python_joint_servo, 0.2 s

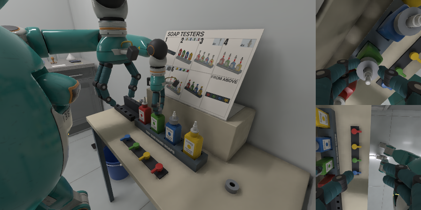R joints 122 67 -86 132 -63 79 70, 295 -122 275, -1 0 -100, -96 -29 1, 49, tips 0 -33 145, 12 32 147, -12 32 146. L joints 97 30 -78 83 -88 85 -59, 467 -15 142, 0 0 -100, -68 -74 0, 26, tips 0 22 145, 12 -21 146, -12 -21 146. Torso joints 480. Base. Camera 205 -490 427, 43 78 -44, 87 -48 0
right.servo_j([2.124, 1.168, -1.504, 2.301, -1.099, 1.374, 1.215])
right.gripper.move(0.049)
right.move_thumb(0.000, -0.033, 0.145)
right.move_index(0.012, 0.032, 0.147)
right.move_middle(-0.012, 0.032, 0.146)
left.servo_j([1.698, 0.515, -1.366, 1.452, -1.528, 1.482, -1.033])
left.gripper.move(0.026)
left.move_thumb(0.000, 0.022, 0.145)
left.move_index(0.012, -0.021, 0.146)
left.move_middle(-0.012, -0.021, 0.146)
torso.move(0.480)
base.move(0.000, 0.000, 0.000)

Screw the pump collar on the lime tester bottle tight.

right.move_thumb(0.000, -0.033, 0.146)
left.servo_j([1.688, 0.521, -1.355, 1.459, -1.534, 1.483, -1.548])
left.gripper.move(0.012)
left.move_thumb(0.000, -0.001, 0.134)
left.move_index(0.012, -0.001, 0.139)
left.move_middle(-0.012, -0.002, 0.139)
